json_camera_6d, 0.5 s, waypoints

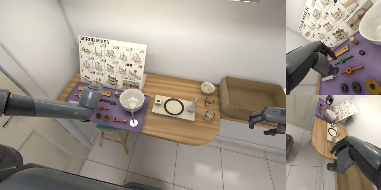R 470 134 560, 1 61 79, -77 -50 39, 35, tips 17 21 123, 26 72 125, 6 73 124, -13 41 67. L -249 17 767, -28 50 82, 5 86 -51, 12, tips 16 -26 124, 25 -66 125, 6 -44 75, -13 -40 66. Base. Head 11 53. Camera 711, 0 -61 -80
{"right": {"position": [0.470, 0.134, 0.560], "rotation": [-0.638, 0.614, -0.465, -0.770, -0.503, 0.392], "gripper": 0.035, "thumb": [0.017, 0.021, 0.123], "index": [0.026, 0.072, 0.125], "middle": [0.006, 0.073, 0.124], "ring": [-0.013, 0.041, 0.067]}, "left": {"position": [-0.249, 0.017, 0.767], "rotation": [0.958, 0.102, 0.267, 0.051, 0.858, -0.511], "gripper": 0.012, "thumb": [0.016, -0.026, 0.124], "index": [0.025, -0.066, 0.125], "middle": [0.006, -0.044, 0.075], "ring": [-0.013, -0.040, 0.066]}, "base": [0.000, 0.000, 0.000], "head": [0.200, 0.920]}

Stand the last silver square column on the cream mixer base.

{"right": {"position": [0.470, 0.134, 0.560], "rotation": [-0.638, 0.614, -0.465, -0.770, -0.503, 0.392], "gripper": 0.035, "thumb": [0.017, 0.021, 0.123], "index": [0.026, 0.072, 0.125], "middle": [0.006, 0.073, 0.124], "ring": [-0.013, 0.041, 0.067]}, "left": {"position": [-0.362, 0.029, 0.793], "rotation": [0.944, 0.127, 0.306, 0.043, 0.868, -0.495], "gripper": 0.013, "thumb": [0.016, -0.026, 0.124], "index": [0.025, -0.066, 0.125], "middle": [0.006, -0.044, 0.075], "ring": [-0.013, -0.040, 0.066]}, "base": [0.000, 0.000, 0.000], "head": [0.197, 0.919]}
